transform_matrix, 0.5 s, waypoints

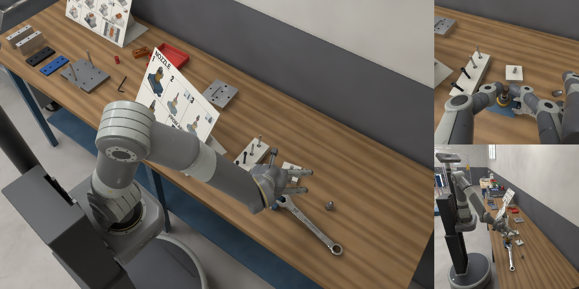R 491 -255 188, 71 21 -67, 33 -94 4, 7, tips 0 -17 175, 30 104 172, 0 13 178, -30 106 171. Base. Camera -120 -546 1237, 43 39 -81, 68 -73 1
matrix: 0.624 0.326 0.711 0.491 0.249 -0.945 0.215 -0.255 0.741 0.043 -0.670 0.188; gripper: 0.007; thumb: 0.000 -0.017 0.175; index: 0.030 0.104 0.172; middle: 0.000 0.013 0.178; ring: -0.030 0.106 0.171
base: 0.000 0.000 0.000

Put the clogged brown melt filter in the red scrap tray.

matrix: 0.622 0.411 0.666 0.546 0.337 -0.909 0.246 -0.181 0.707 0.072 -0.704 0.212; gripper: 0.000; thumb: 0.000 -0.010 0.172; index: 0.030 0.099 0.175; middle: 0.000 0.000 0.172; ring: -0.030 0.099 0.175
base: 0.000 0.000 -0.001
